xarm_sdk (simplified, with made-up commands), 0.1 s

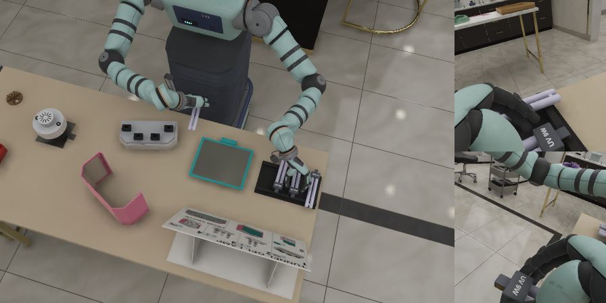R 427 93 83, -49 -6 -87, -13 99 0, 27, tips 14 19 105, 20 58 106, 6 58 105. L 625 513 33, 56 2 -83, 4 -100 0, 37, tips 13 -14 104, 20 -64 106, 5 -64 105. Base. Camera 1225 412 1406, -43 -11 -90, -29 96 2
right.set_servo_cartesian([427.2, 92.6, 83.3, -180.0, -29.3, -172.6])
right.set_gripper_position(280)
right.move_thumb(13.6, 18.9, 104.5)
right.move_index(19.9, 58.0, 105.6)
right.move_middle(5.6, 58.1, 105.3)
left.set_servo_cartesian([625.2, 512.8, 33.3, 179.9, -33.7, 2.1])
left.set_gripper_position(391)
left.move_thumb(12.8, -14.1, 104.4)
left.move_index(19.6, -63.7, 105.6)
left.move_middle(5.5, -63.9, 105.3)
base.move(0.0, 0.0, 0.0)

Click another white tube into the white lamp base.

right.set_servo_cartesian([427.0, 92.5, 83.5, -180.0, -29.3, -172.6])
right.set_gripper_position(124)
right.move_thumb(15.9, 40.0, 98.5)
right.move_index(18.9, 46.4, 102.5)
right.move_middle(5.1, 48.7, 102.1)
left.set_servo_cartesian([630.4, 513.0, 25.0, 179.9, -34.0, 2.0])
left.set_gripper_position(303)
left.move_thumb(12.8, -17.4, 104.4)
left.move_index(19.6, -58.1, 105.5)
left.move_middle(5.5, -58.8, 105.3)
